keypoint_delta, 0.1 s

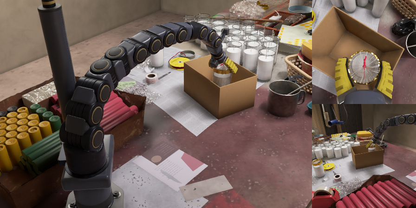R 226 630 1226, 33 83 45, 81 0 -59, 67. Camera 795, -3 54 84, 100 5 0

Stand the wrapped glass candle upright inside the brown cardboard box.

R500524499507500495492500506
